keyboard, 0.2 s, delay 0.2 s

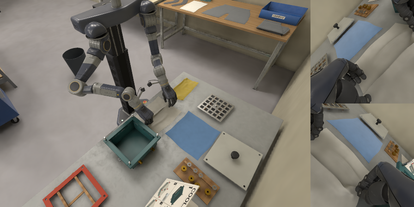R -89 881 603, 0 100 0, 84 0 -54, 0, tips 13 43 124, 21 48 125, 3 53 127, -13 47 122, -27 48 110. L 43 888 752, 0 100 0, -56 0 83, 34, tips 14 -22 124, 22 -73 127, 3 -71 125, -12 -71 122, -28 -73 109. Base. Camera 916, -4 76 65, 100 5 0

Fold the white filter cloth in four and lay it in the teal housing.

L> a1 f2 x1 thumb 0 0 1
